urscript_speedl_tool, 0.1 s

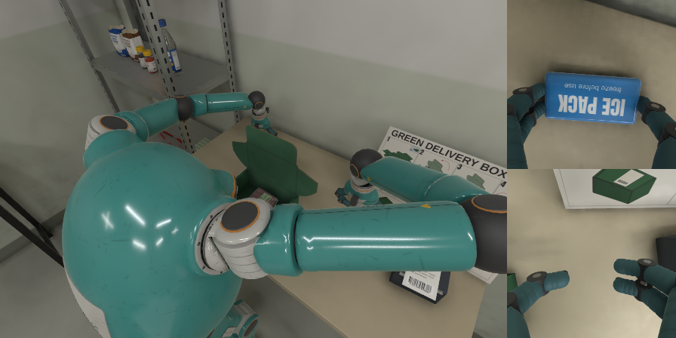R 262 668 487, 14 98 16, 75 0 -67, 46, tips 0 -32 129, 12 31 131, -12 31 131. L -8 776 1000, 9 98 19, 88 1 -48, 104, tips 0 61 146, 12 -60 147, -12 -61 146. Base. Camera 1573, -5 70 72, 100 7 0

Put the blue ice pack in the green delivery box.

speedl(in_tool([0.000, 0.000, 0.000, 0.00, 0.00, 0.00]), a=5) # right
rq_move(161) # right
set_thumb([0.000, 0.000, 0.000]) # right
set_index([0.000, 0.000, 0.000]) # right
set_middle([0.000, 0.000, 0.000]) # right
speedl(in_tool([0.015, -0.001, -0.079, 0.00, 0.00, 0.00]), a=5) # left
rq_move(74) # left
set_thumb([0.000, 0.000, 0.000]) # left
set_index([0.000, 0.000, 0.000]) # left
set_middle([0.000, 0.000, 0.000]) # left
set_base([0.000, 0.000, 0.00])
